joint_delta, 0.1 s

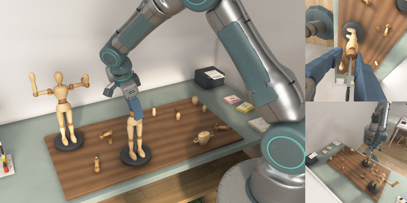R joints -40 34 101 -21 50 135, 494 295 218, 14 -24 -96, 98 17 10, 37. Torso joints 269. Camera -488 466 844, 83 -20 -51, -23 -97 0

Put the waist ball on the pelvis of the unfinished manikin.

R500500501500499501500
